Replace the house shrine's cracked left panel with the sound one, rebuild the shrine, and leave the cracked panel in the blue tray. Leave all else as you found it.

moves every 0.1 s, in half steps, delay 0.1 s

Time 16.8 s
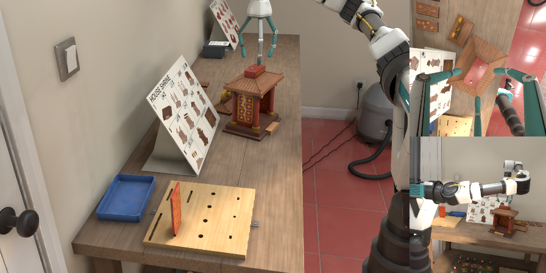C529 R552613603500600500586500448090t500448700i545526699m455526700e636571601

R502528498
R504546498
R502554498
R502550498
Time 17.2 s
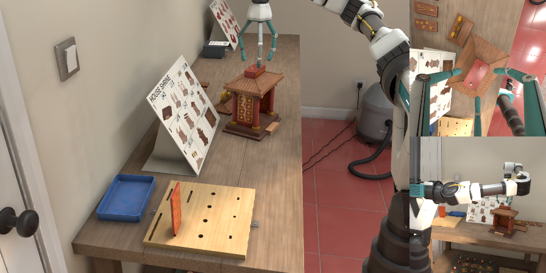C529 R552618604500600500585500448090t500448700i545526699m455526700e638574601

R502538498
R502522498
hold
hold
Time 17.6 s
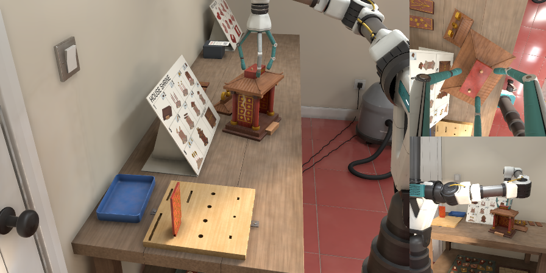C529 R552625604500600500585500448090t500448700i545526699m455526700e639576601

hold
Rt500514500i488493500m510494500
Rt500516501i487492501m514492501
Rt500515501i487493501m514492501
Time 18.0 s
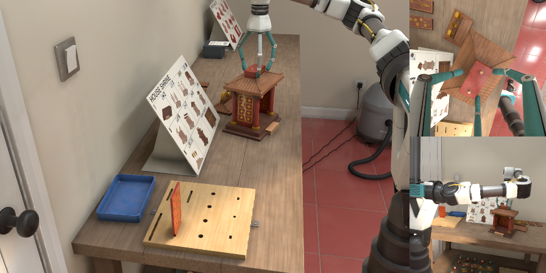C529 R552625604500600500585500448068t500460700i535520700m464521700e639576601

Rt500514500i488493501m513493500
Rt500515500i488493501m514492500
Rt500515499i488491500m512490499
Ri490489499m506490499
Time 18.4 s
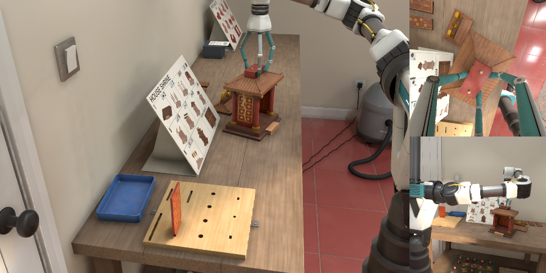C529 R552625604500600500585500448051t500467702i525519702m476519702e639576601

Ri495489499m500491500
Ri499490499m498491500
Ri500490500m497492500
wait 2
R500486496e500490498
R500472496
R502456498
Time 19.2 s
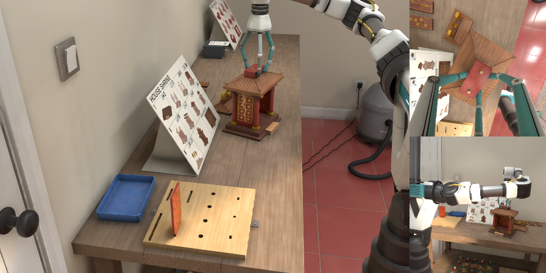C529 R552624604500600500585500448051t500466702i524518703m474518702e638575601

R506444504502498502500
R522448534502494502500
R539464569502490500500
R555482600500488500500
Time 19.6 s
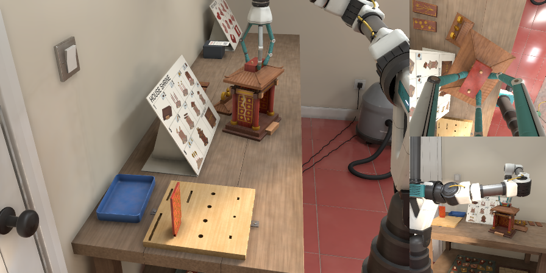C529 R554617607499600500586501449051t500466702i524518703m474518702e639574601

R561492615500488500500
R563496619500488500500
R563496619502488500500
R563496619502488500500
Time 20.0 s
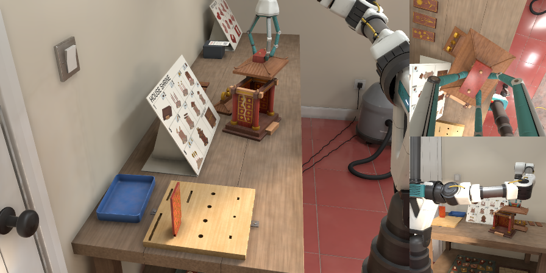C529 R564616628499600499590500456051t500466702i524518703m474518702e644578601

R563498619502488498500
R561510617502488498500e496490498
R558526613502486500500e492490499
R553552600504486500500e496498500
